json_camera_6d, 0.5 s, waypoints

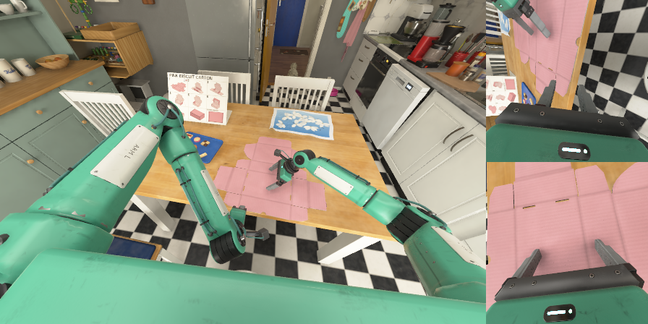R 138 81 812, -55 46 70, 21 -74 64, 110. L -7 202 620, 15 -5 99, -16 98 7, 45. Base. Head 6 49. Camera 683, 0 -66 -75
{"right": {"position": [0.138, 0.081, 0.812], "rotation": [-0.808, -0.501, -0.310, 0.209, -0.736, 0.644], "gripper": 0.110}, "left": {"position": [-0.007, 0.202, 0.620], "rotation": [0.976, 0.168, -0.142, -0.159, 0.985, 0.070], "gripper": 0.045}, "base": [0.000, 0.000, 0.000], "head": [0.108, 0.848]}

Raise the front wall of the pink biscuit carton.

{"right": {"position": [0.135, 0.033, 0.832], "rotation": [-0.805, -0.512, -0.300, 0.225, -0.731, 0.644], "gripper": 0.110}, "left": {"position": [-0.007, 0.202, 0.620], "rotation": [0.975, 0.168, -0.142, -0.160, 0.985, 0.070], "gripper": 0.045}, "base": [0.000, 0.000, 0.000], "head": [0.106, 0.847]}
